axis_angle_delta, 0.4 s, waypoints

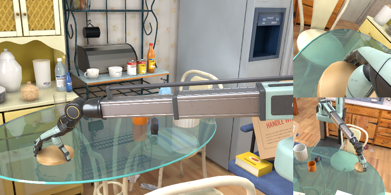R 705 718 33, -2 3 -100, 74 67 1, 96, tips 15 -25 116, 21 112 120, 4 118 119, -13 119 114. Camera -319 911 592, 82 -49 -31, -51 -86 1

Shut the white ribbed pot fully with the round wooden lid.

position: 0.0 -0.4 1.1; rotation: -0.15 0.00 -0.99 0.5; thumb: -0.2 2.1 0.7; index: -0.1 -1.3 0.4; middle: 0.1 -1.1 0.3; ring: 0.1 -0.5 0.2
